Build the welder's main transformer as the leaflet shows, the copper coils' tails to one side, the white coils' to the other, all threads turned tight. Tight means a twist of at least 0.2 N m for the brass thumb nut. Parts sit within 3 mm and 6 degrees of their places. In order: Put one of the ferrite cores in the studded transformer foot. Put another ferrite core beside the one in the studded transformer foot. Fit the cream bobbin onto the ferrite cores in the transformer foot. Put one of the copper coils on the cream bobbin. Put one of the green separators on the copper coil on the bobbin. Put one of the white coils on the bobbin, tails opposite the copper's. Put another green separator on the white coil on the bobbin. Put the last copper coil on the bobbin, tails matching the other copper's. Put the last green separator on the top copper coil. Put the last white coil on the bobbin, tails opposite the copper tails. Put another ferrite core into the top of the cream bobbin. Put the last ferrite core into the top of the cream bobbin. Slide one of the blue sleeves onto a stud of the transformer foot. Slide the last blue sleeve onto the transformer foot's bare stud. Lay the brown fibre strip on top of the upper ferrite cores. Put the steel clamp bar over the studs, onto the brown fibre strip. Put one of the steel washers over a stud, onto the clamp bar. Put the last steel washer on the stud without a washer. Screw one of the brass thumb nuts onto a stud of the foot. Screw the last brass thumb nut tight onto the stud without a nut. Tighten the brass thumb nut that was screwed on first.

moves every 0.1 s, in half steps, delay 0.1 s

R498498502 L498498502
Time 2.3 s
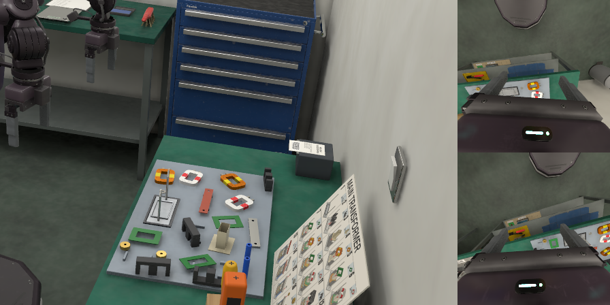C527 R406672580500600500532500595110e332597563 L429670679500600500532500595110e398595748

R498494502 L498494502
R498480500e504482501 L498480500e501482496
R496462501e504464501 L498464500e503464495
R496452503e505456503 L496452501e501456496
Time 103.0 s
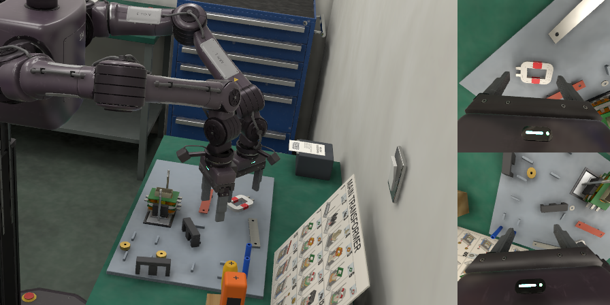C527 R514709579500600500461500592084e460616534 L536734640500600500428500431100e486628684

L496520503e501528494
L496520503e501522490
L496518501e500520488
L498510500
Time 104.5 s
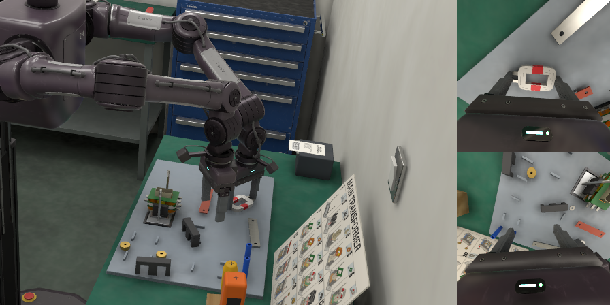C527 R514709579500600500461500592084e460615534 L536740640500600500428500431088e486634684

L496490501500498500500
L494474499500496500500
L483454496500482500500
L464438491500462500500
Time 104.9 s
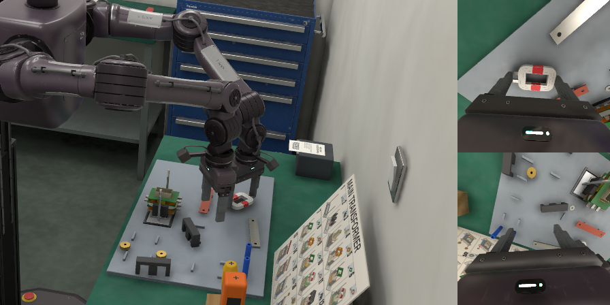C527 R514709579500600500461500592084e460615534 L535737639500600500430500429088e486632685

L447438486500442500500
L435448481500428500500
L430460478500420502500
L430466476500418502500e497490510
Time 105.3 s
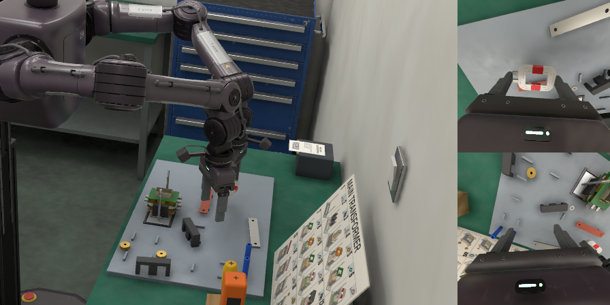C527 R514709579500600500461500592084e460615534 L521723635500600499478500402088e485628694

L430468476500418500500e496470503
L430466476500418500500e495460497
L428466478500416502500e497468490
L426468479500416502500e497472490
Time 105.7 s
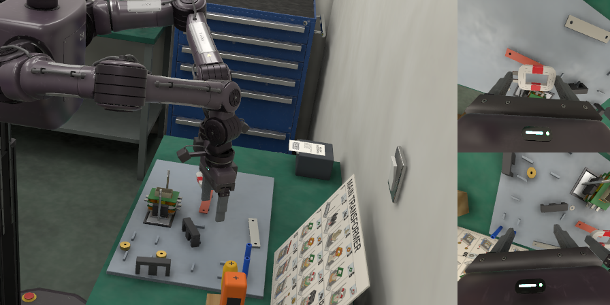C527 R514709579500600500461500592084e460616534 L508717630501600500532500405088e485622695

L428468476500416500500e496468484
L430466476500418500500e495470482
L430474478500420502500e495472481
L432486480500422502500e499488480
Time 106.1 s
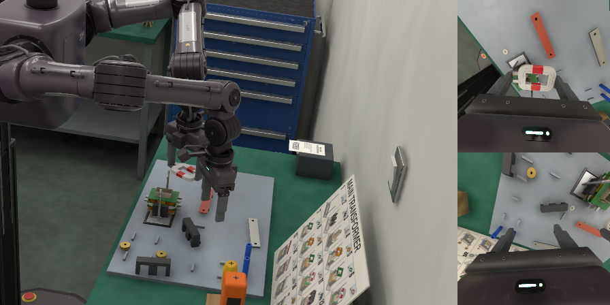C527 R514709579500600500461500592084e460616534 L492711625500600500582500443088e483615693

L443504482500432500500e505514481
L458528486500448500500e510532482
L473544494500468500500e508532485
L486548498500486500500
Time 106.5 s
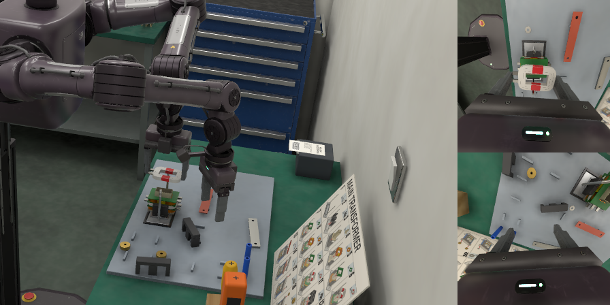C527 R514709579500600500461500592084e460616534 L481714621500600501599500485088e484616689

L494534501498496500500
L496514501498498500500
hold
hold
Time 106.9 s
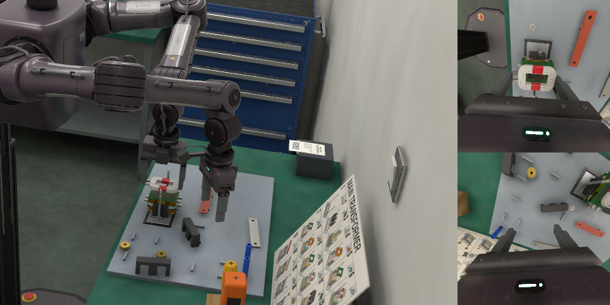C527 R514709579500600500461500592084e460616534 L480720621500600500599500489088e485621688

hold
L498504502
L500512502
R498498502 L498512500
L498510500
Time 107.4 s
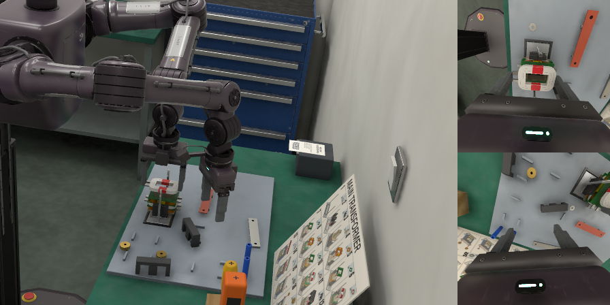C527 R514709579500600500461500592084e460616534 L481722621500600500599500489088e485622688

L498508502
L498506502
hold
L498500500
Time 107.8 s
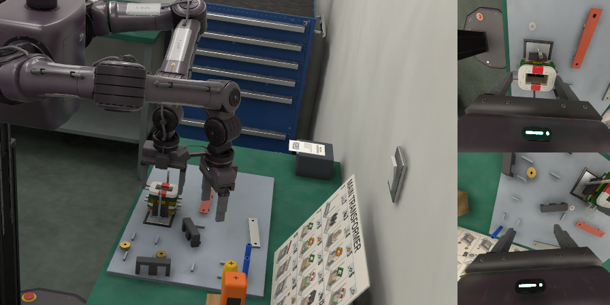C527 R514709579500600500461500592084e460616534 L481724621500600500599500489088e485623687

hold
hold
L498504502
L498510502
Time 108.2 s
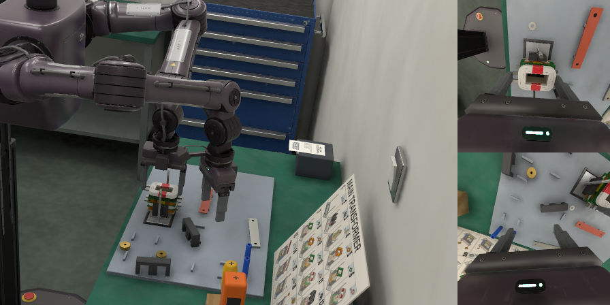C527 R514709579500600500461500592084e460616534 L481725621500600500599500489088e486623687

L496510503
L498506500
L498504500
hold
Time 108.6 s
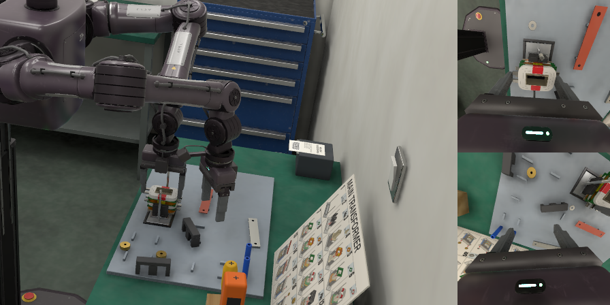C527 R514709579500600500461500592084e460616534 L481727621500600500599500489088e486625686

hold
R498498500500502500509 L498500502498500500510
L498500502498500500507
hold
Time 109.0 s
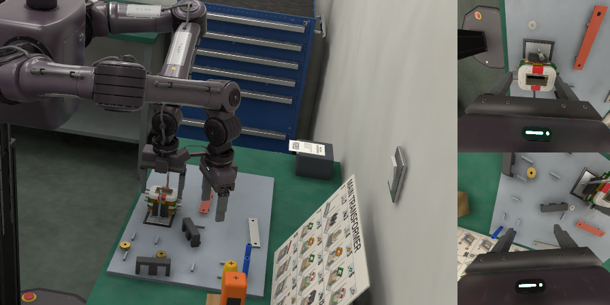C527 R514709579500600500462500593084e460616534 L481727621500600499599500489090e486625687

hold
hold
hold
L498482500
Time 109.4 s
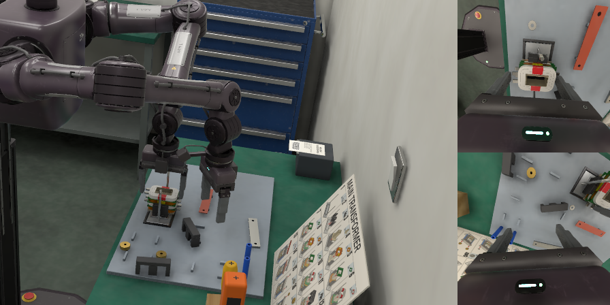C527 R514709579500600500462500593093e460616534 L481727621500600499599500489095e486625687

L498456500
L505438505
L514438514e493462519
R495510507 L538452527e492468525
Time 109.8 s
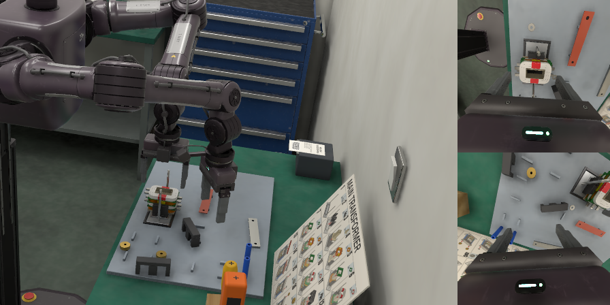C527 R514709579500600500462500593093e460616534 L482716622500600499599500489095e485618691

R490528514 L565472541e491480536
R476546530 L585486554
R459556554 L598490562
R454554561 L601492566502500500500
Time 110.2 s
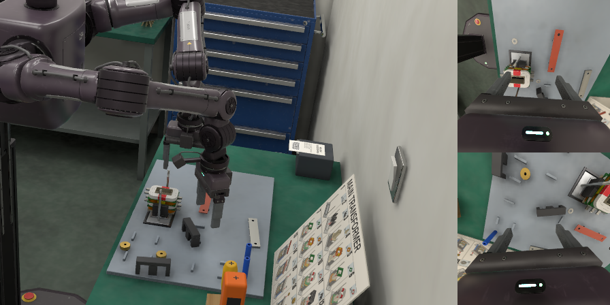C527 R510717584500600500462500593093e462619535 L497712631500600499599500489095e483615697

R463542548 L600490564
R476526528 L600490562e497494507
R488512512 L598492560e500498498
L586492552e503500490
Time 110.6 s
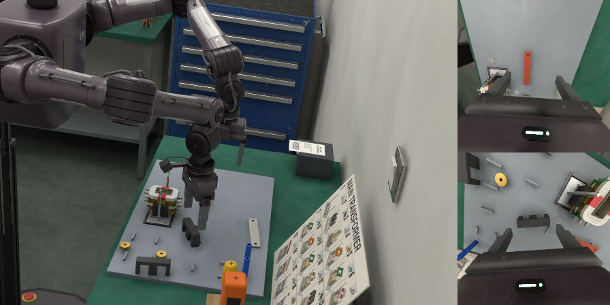C527 R504725593500600500462500593093e465625538 L521710645499600500599501489095e481614703

L565494541
L538494525
L512496510
L500498502
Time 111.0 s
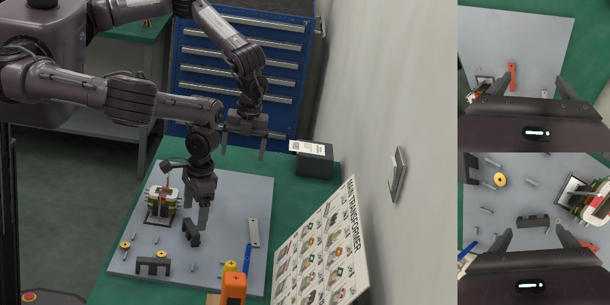C527 R504726593500600500462500593093e465625538 L533709653499600500599501489095e482614701

hold
hold
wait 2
R500498498 L496498499
hold
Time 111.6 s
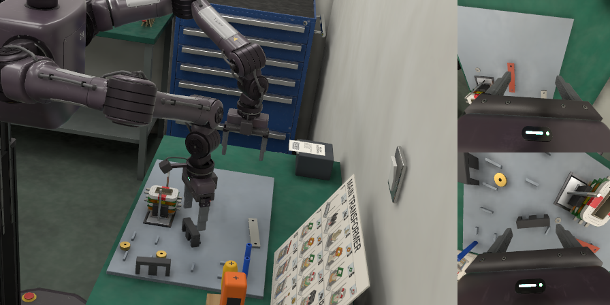C527 R504725593500600500462500593093e465625538 L533709653500600500599500489095e482614701

R498498498
hold
hold
R498512500
R498524500500500498500
